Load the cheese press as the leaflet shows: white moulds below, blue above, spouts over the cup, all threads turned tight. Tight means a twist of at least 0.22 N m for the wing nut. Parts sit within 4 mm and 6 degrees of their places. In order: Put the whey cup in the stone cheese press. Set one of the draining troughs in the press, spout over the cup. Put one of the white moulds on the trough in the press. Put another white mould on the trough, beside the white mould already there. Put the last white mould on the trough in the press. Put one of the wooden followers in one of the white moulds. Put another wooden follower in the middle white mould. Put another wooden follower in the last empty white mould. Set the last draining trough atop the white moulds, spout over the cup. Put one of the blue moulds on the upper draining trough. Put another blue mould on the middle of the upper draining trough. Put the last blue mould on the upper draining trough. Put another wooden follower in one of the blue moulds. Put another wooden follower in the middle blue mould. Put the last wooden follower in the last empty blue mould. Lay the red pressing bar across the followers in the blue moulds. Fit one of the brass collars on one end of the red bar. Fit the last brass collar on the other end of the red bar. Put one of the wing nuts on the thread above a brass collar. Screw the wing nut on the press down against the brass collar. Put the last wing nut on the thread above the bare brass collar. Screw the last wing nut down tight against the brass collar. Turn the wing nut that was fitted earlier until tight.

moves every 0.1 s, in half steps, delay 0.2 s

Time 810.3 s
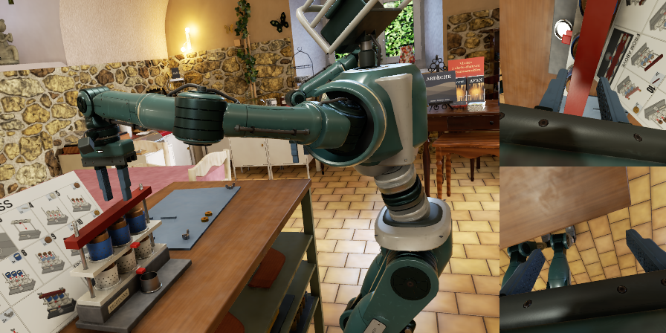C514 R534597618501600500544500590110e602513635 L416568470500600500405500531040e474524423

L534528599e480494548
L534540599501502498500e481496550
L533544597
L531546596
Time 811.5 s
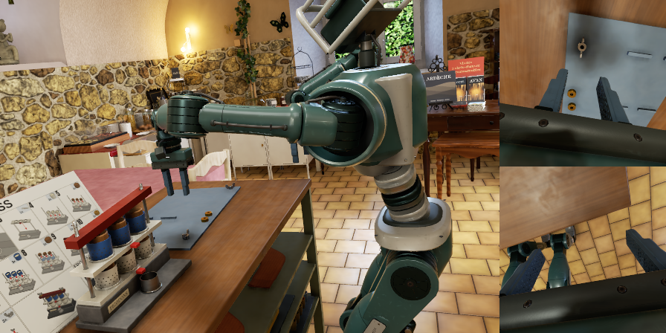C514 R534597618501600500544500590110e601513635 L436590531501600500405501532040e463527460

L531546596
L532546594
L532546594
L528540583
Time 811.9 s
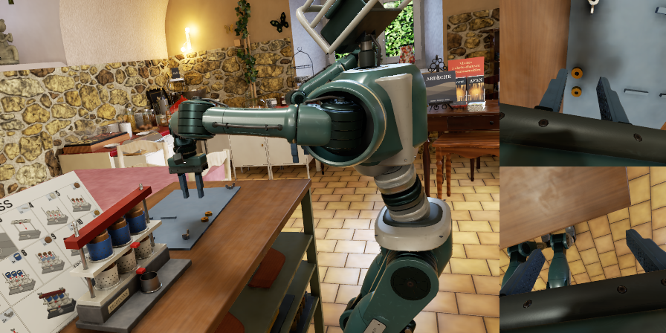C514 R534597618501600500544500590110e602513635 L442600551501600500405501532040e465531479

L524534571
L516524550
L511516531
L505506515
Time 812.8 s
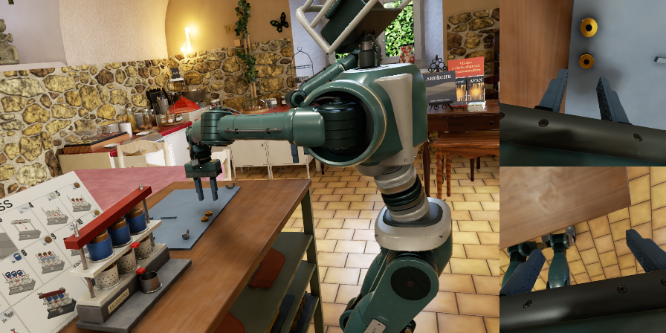C514 R534597618501600500544500590110e602513635 L449609571501600500405501532040e473541501

L493532491
L491542490
L494540493
L498536495
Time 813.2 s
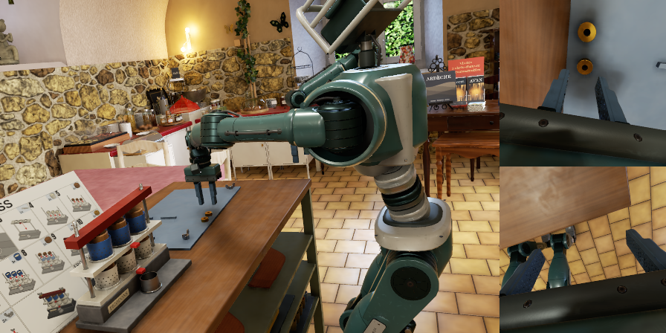C514 R534597618501600500544500590110e602513635 L448613569501600500405501532036e473542501

L499530497
L498520499
L500512500
hold
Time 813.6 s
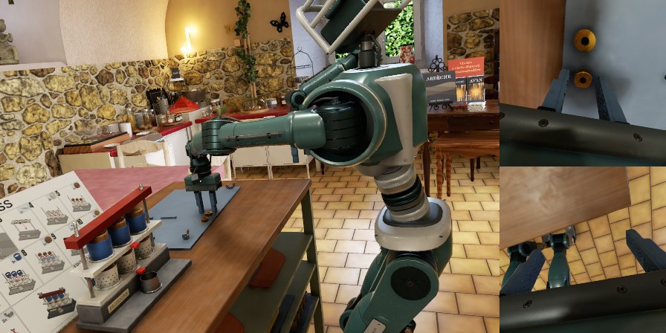C514 R534597618501600500544500590110e602513635 L447620568501600500405501532036e473546501

hold
hold
L500500500500500500479
hold
hold
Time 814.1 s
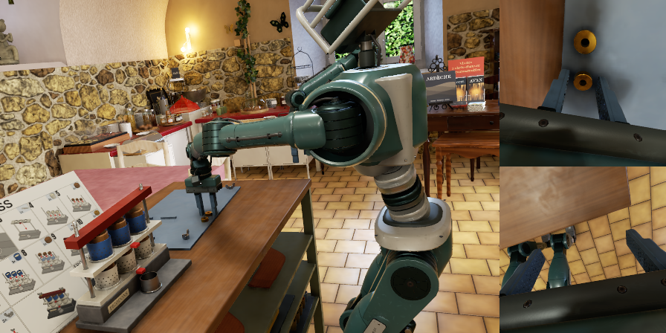C514 R534597618501600500544500590110e602513635 L447621568501600500405501532036e473547501

hold
hold
hold
hold
L500500500500500500490
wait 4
L500478500
L499454497
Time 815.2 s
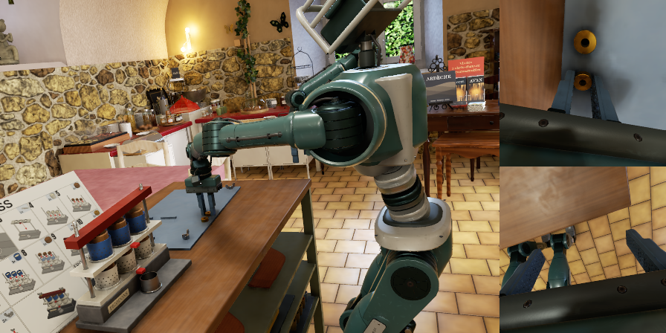C514 R534597618501600500544500590110e602513635 L447621568501600500405501532023e473547501

L493430482
L487424460
L477424436
L473432419e471448416
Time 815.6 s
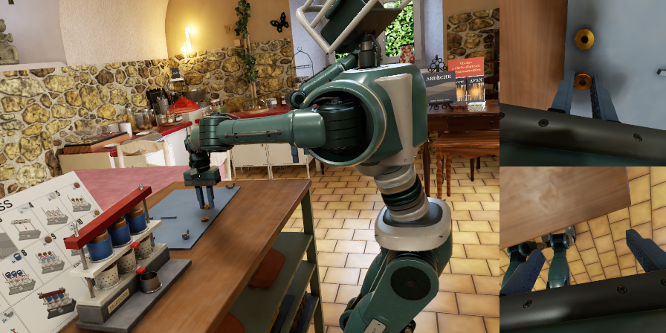C514 R534597618501600499544500590110e602513635 L447613567500600500405500532023e471542498

L472436412e477450412
L471436409
L471436409
L471438409
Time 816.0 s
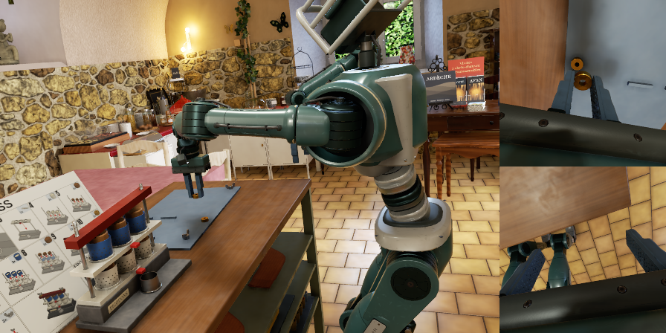C514 R534597618501600499544500590110e602513635 L442600554500600500405500532023e465532482

L471436409500500500500
L471436409
L469436409
L471436409
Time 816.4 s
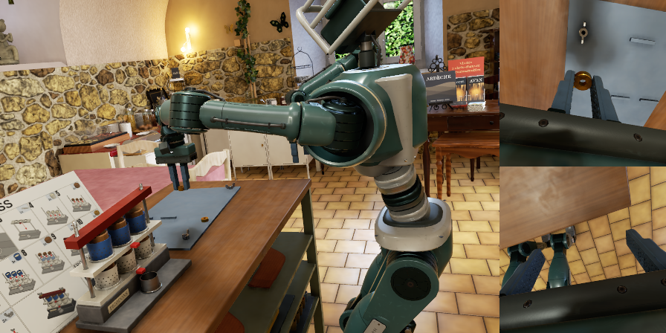C514 R534597618501600499544500590110e602513635 L436585533500600501405500532023e464525464

L471436409
L471440409e517478440
L468450406e518482442
L467460403
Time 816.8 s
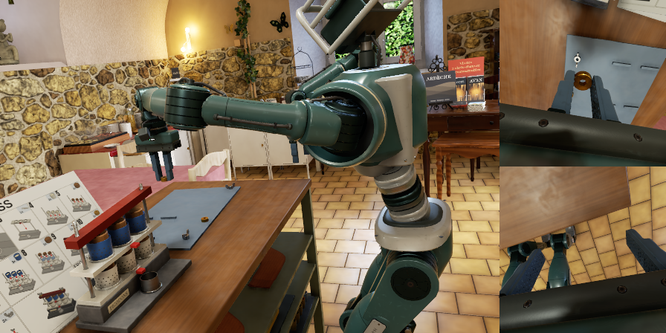C514 R534597618501600499544500590110e602513635 L430572514500600501405500532023e466520448

L468478411
L474494424
L480504444
L489506465
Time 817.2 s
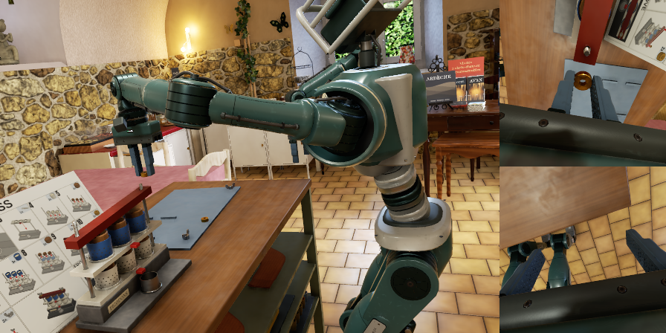C514 R534597618501600500544500590110e602513635 L423563495501600501405500532023e470518436

L494506484
L498502495
L500500500
hold
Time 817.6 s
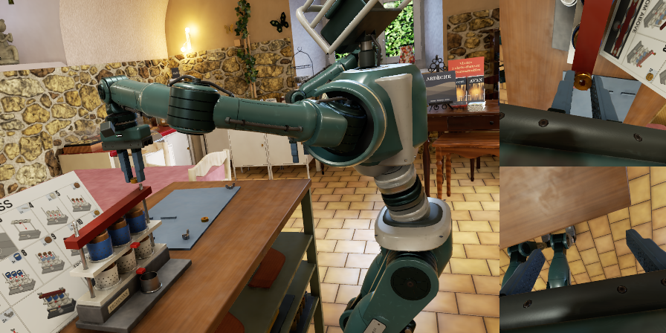C514 R534597618501600500544500590110e602513635 L421564486501600501405500532023e471520432

hold
L502502505
L503502508
L504504510
L506504511
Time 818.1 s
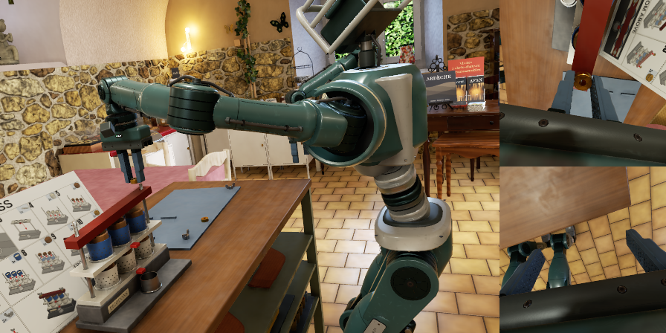C514 R534597618501600500544500590110e602513635 L421565486501600501405500532023e471520432

L506504511
L505502509
L502504505
L501504503
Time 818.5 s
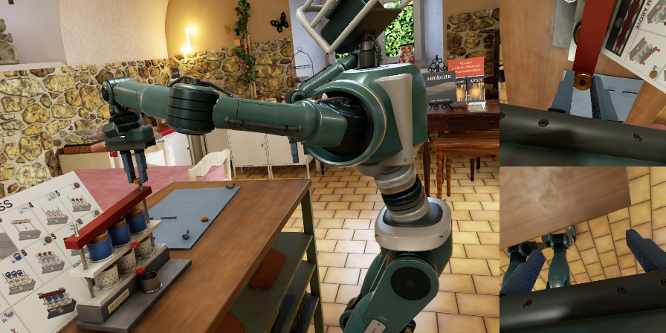C514 R534597618501600500544500590110e602513635 L422565488501600500405501532023e470520432

L500504500
L500504500
L500504500
L500506500
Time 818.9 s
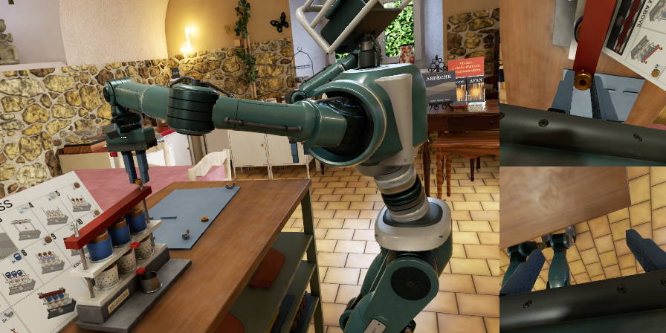C514 R534597618501600500544500590110e602513635 L422566489501600500405500532023e470520433

L500508500
L500510500
L500512500
L500512500
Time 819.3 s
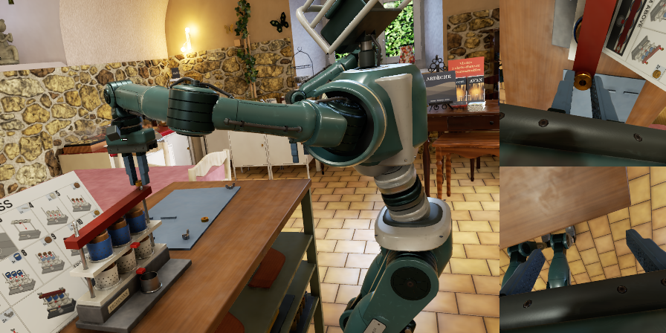C514 R534597618501600500544500590110e602513635 L422567489501600501405500532023e470521432

L500512500
L500512500
L500514500
L500516500
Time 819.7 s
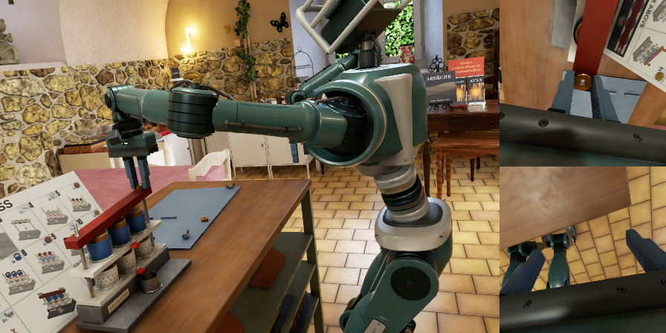C514 R534597618501600500544500590110e602513635 L422570489501600501405500532023e470522432

L500500500
hold
L500500500500500500500
L500500500
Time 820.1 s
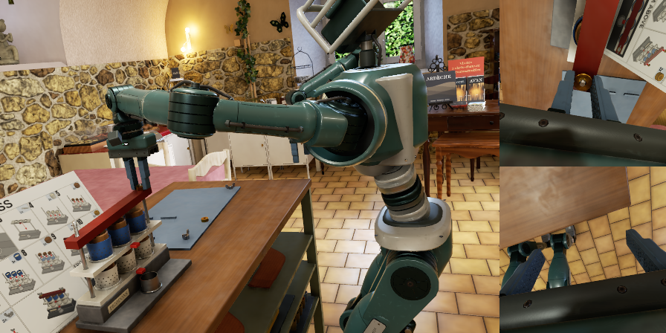C514 R535597618501600500544500590110e602513635 L422570489500600501405500532023e470522432

hold
hold
hold
L500502500
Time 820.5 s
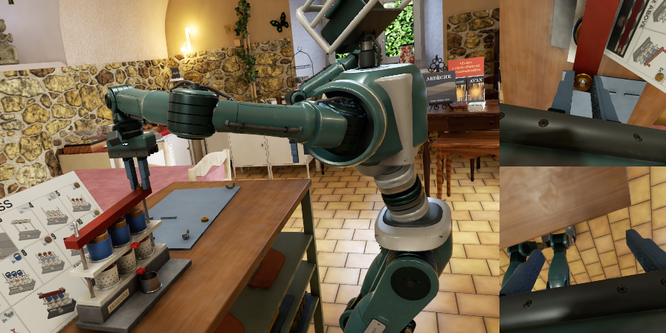C514 R534597618501600500544500590110e602513635 L422570489500600501405500532023e470522432

L500504500
L500506500
L500508500
hold
L500506500
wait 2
L501506498
L498506499
L497506501
hold
L499506502
L501506503
hold
L502506501
L504506502
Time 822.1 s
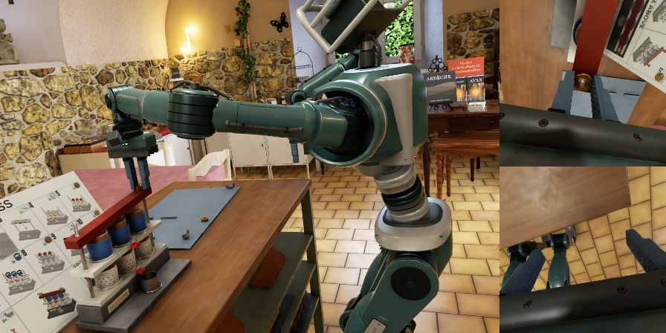C514 R534597618501600500544500590110e602513635 L422570489500600500405500532023e470522432

L504506500
hold
L502506496
hold
L500506496
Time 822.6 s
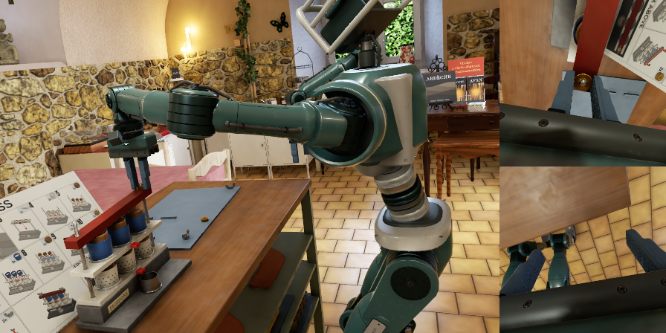C514 R534597618501600500544500590110e602513635 L422570489500600501405500532023e470522432

L498504495
L495506496
L494506498
L493506497
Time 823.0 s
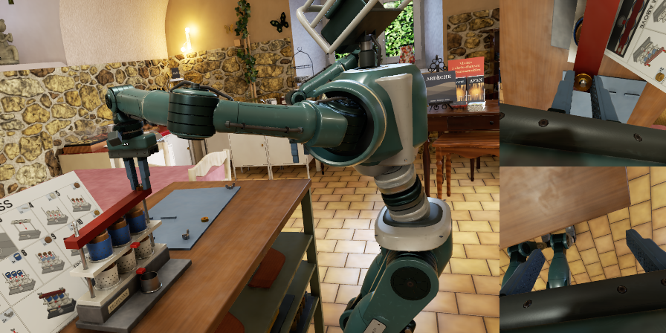C514 R535597618501600499544500590110e602513635 L422570489500600501405500532023e470522431

L493506497
L491506501
hold
L493508501
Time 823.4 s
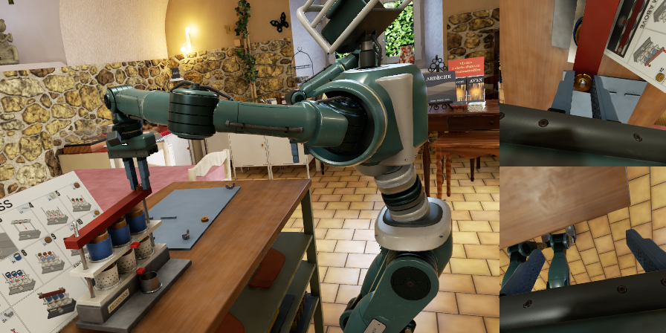C514 R535597618501600500544500590110e602513635 L422570489501600501405501532023e470522432

L492508503
L495508502
L497506501
L499506502
L500506500
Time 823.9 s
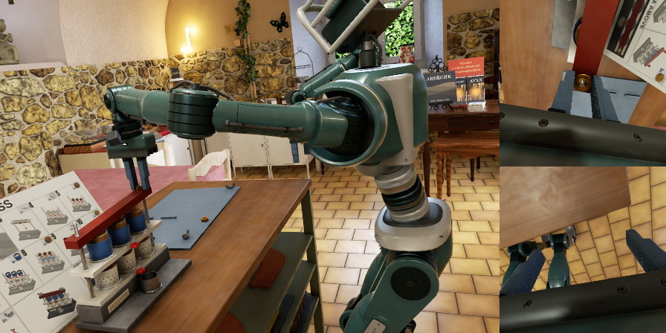C514 R535597618501600500544500590110e602513635 L422570489501600500405501532023e470522433

L503506499
hold
L503506499
L501506498
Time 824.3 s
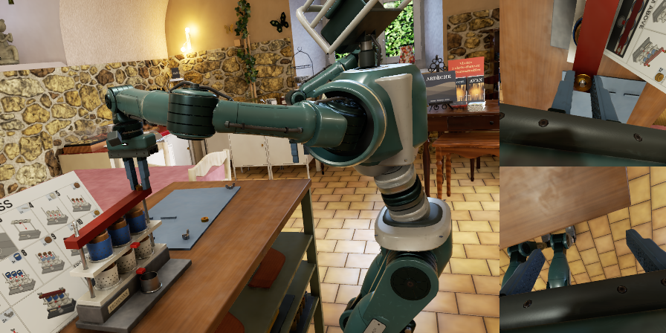C514 R534597618501600500544500590110e602513635 L422570489500600501405500532022e470522432

hold
L503506499
L504506502
hold
L504506500
L503504499
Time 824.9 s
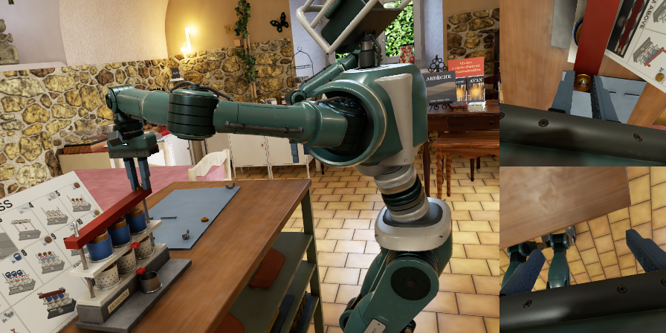C514 R534597618501600500544500590110e602513635 L422570489500600501405500532022e470523431

L501502498
hold
L501504498
L500506500499500502500
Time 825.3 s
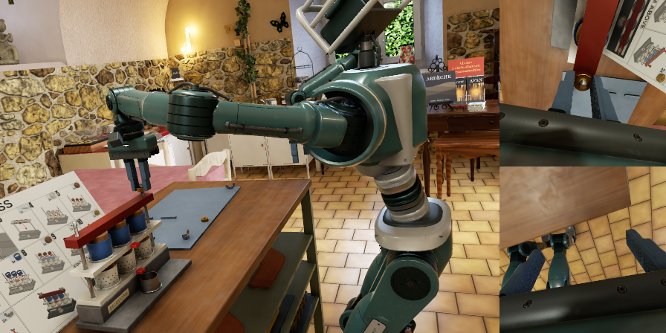C514 R534597618501600500544500590110e602513635 L422571489500600501405500532022e470523431

hold
L500504500
hold
L500506500
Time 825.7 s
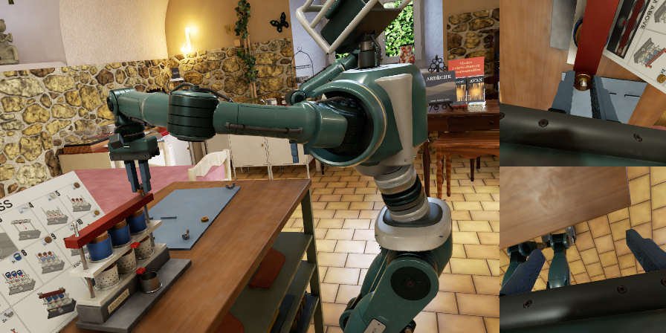C514 R534597618501600500544500590110e602513635 L422572489499600500405499532022e470523431

L500506500
L500506500
L500506500
L500506500
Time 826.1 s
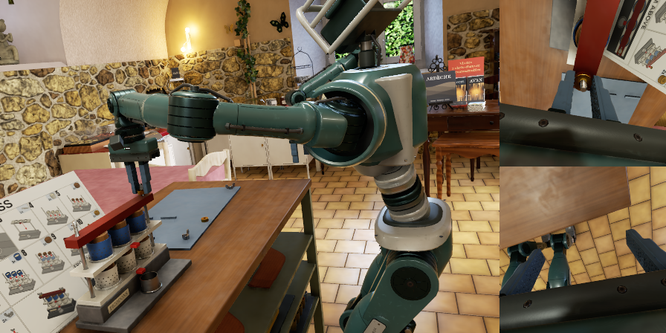C514 R534597618501600500544500590110e602513635 L422573489499600500405499532022e470523431

L500506500
L500506500
L500506500
L500506500
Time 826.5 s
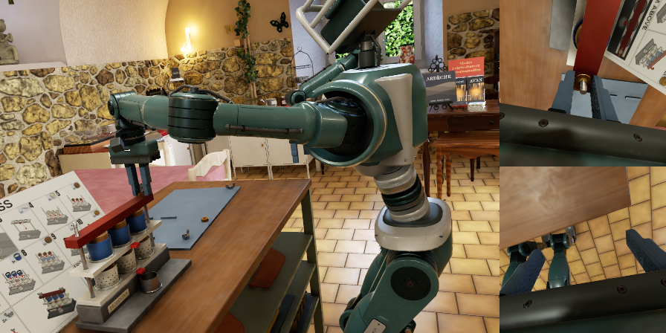C514 R534597618501600500544500590110e602513635 L422574489499600500405499532022e470524431

hold
L501508498
hold
L501508498
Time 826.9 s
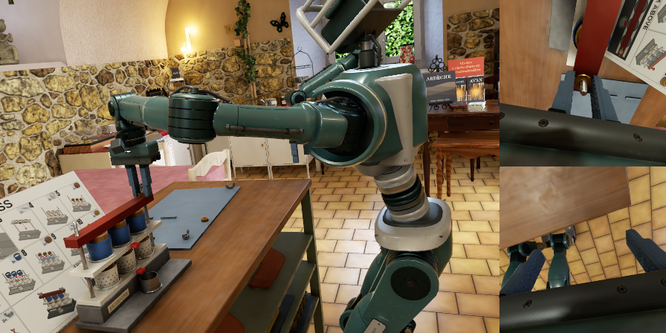C514 R534597618501600500544500590110e602513635 L422574489499600500405499532022e470524431

hold
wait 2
L500500500500500500500
hold
hold
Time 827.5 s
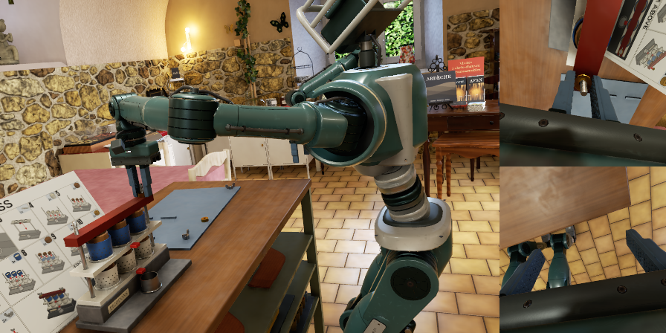C514 R534597618501600500544500590110e602513635 L422575489499600501405499532022e470524431

hold
hold
L500502500500500500510
hold
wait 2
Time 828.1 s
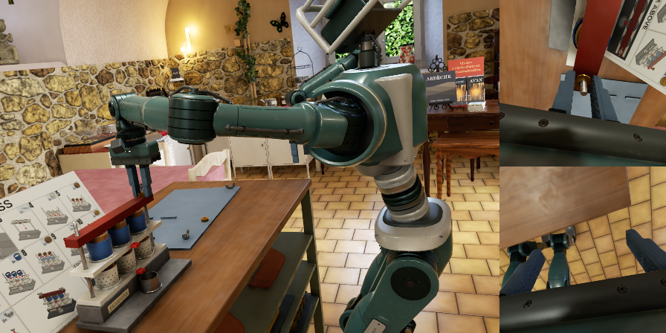C514 R534597618501600500544500590110e602513635 L422575489499600501405499532024e470524431

hold
hold
L500478500501500498505
L502454501499500497500
L505430515
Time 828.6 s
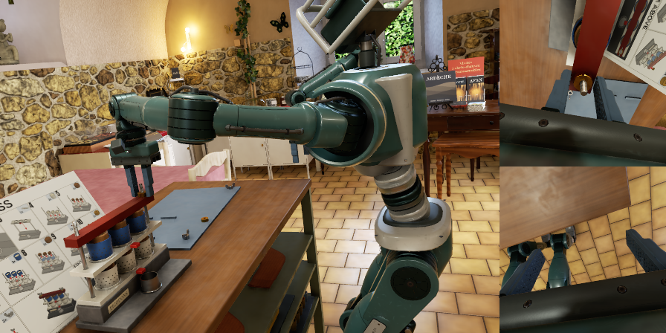C514 R534597618501600500544500590110e602513635 L422575489499600501405499532031e470524431

L512432533
L521470563
L529520586
L532554594
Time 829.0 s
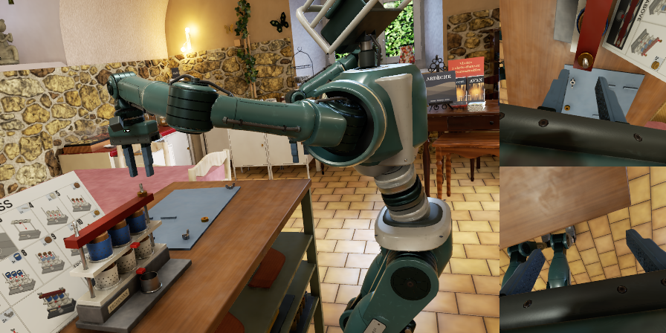C514 R534597618501600500544500590110e602513635 L424562494500600500405500531036e470520434

L533564592e483510556
L532568589e484514558
L532570589e485516565
L530570589
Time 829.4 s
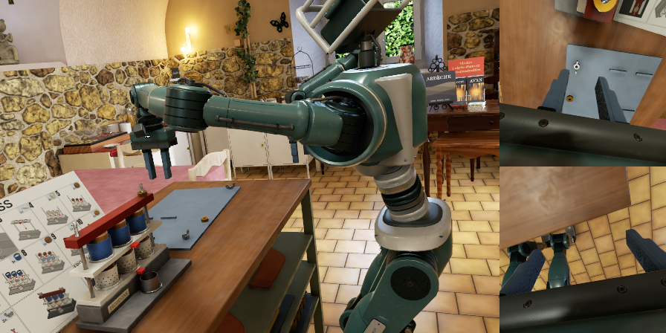C514 R534597618501600500544500590110e602513635 L430570510500600500405500531036e466521445

L532570589
L530568587
L530570589
L530568589
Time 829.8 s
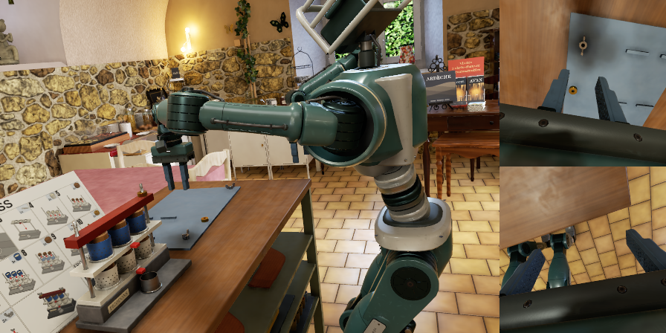C514 R534597618501600500544500590110e602513635 L437587531500600500405500532036e464525460

L530568587
L527560579
L522550566
L515536546
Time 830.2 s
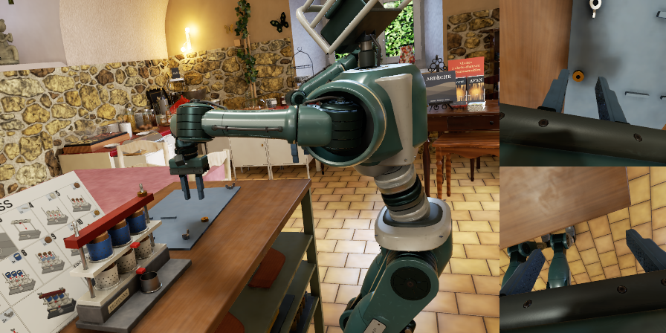C514 R534597618501600500544500590110e602513635 L443601549500600499405500532036e464533477

L510524528
L505510515
hold
L500500500
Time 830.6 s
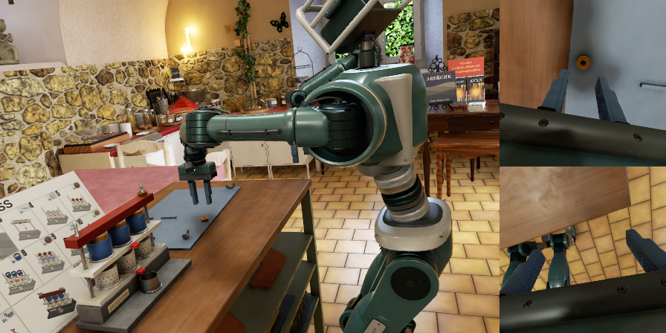C514 R534597618501600500544500590110e602513635 L446608558500600500405500532036e467538487

L500500500501500498500
hold
hold
L500518496
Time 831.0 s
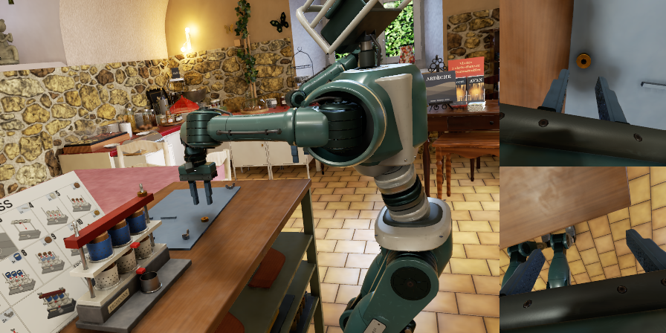C514 R534597618501600500544500590110e602513635 L446608558500600500405500531036e467538488

L497534492
L496546490
L497546492
L500540496
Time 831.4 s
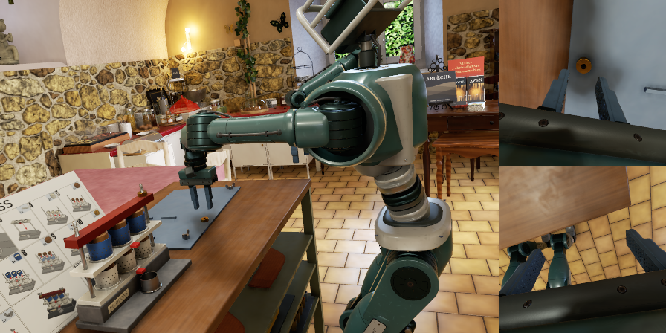C514 R534597618501600500544500590110e602513635 L446611558501600500405500532036e467540488

L501532498
L500520500
L500512500
L500506500
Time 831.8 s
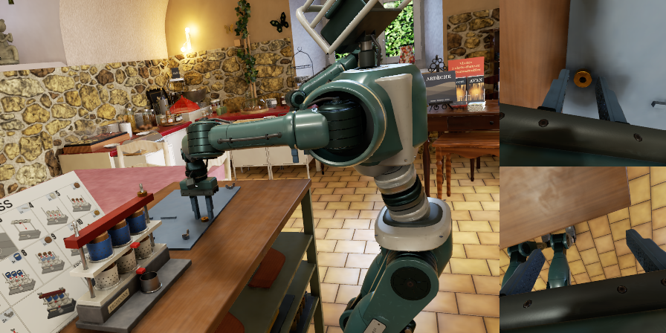C514 R534597618501600500544500590110e602513635 L446620557501600500405501532036e467545488

hold
hold
hold
L500500500500500500479
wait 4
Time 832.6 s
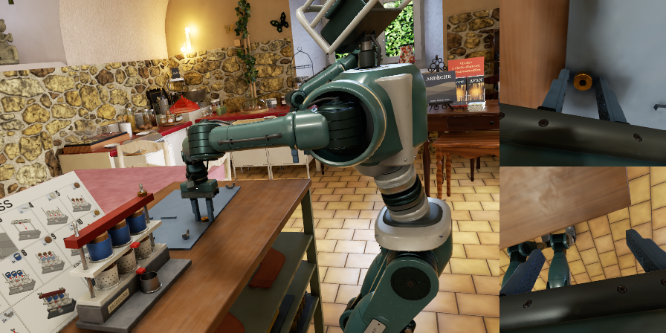C514 R534597618501600500544500590110e602513635 L446622556500600500405500532036e467546488

hold
hold
hold
hold
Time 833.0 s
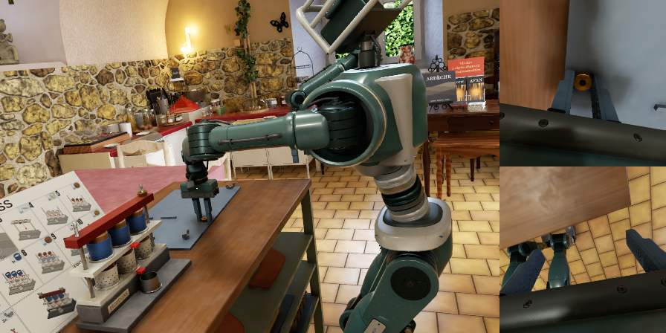C514 R534597618501600500544500590110e602513635 L446622556500600500405500532023e467546488

L500500500500500500490
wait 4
L500476500
L497452497
L493430482
L487424460
L479424437500500500500e485448433
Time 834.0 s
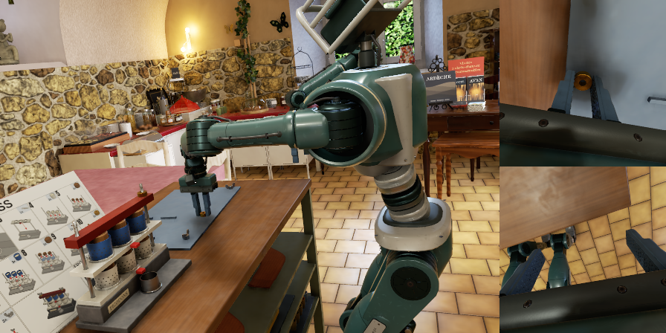C514 R534597618501600500544500590110e602513635 L445615556500600500405500532023e466543487

L472428418e487450418
L470432413
L470434411
L468432411
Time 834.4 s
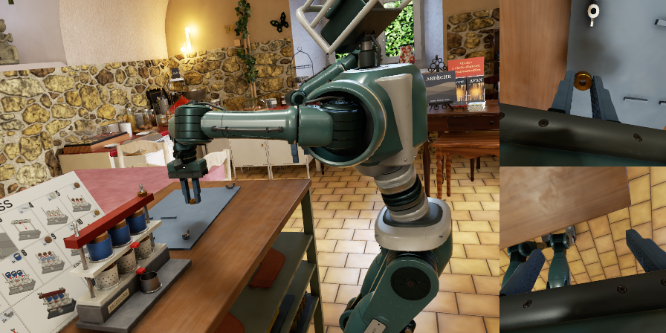C514 R534597618501600499544500590110e602513635 L440600542500600501405500532023e463533474

L468434411
L468434412
L468434411
L470434411
